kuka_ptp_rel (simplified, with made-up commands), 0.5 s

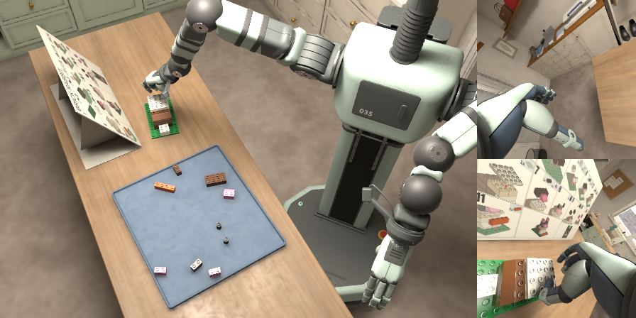R joints 147 56 -71 102 -4 20 22, 114 -702 101, 1 -2 -100, -9 -100 2, 22, tips 14 15 90, 14 64 91, 5 36 62, -8 34 55. L joints 152 4 31 94 32 -22 -2, 571 91 390, 0 0 -100, -100 0 0, 81, tips 13 10 103, 18 -89 104, 3 -89 105, -11 -90 102. Torso joints 794. Base. Camera 996 -12 1280, -53 -23 -82, -41 91 0

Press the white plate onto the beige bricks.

R: GRIP(28.6)
R: SET_thumb({thumb_x 37.5, thumb_y 70.4, thumb_z -26.6})
R: SET_index({index_x 8.4, index_y 55.6, index_z -8.8})
R: SET_middle({middle_x -1.0, middle_y 91.6, middle_z 24.4})
R: SET_ring({ring_x -6.1, ring_y 84.3, ring_z 30.7})
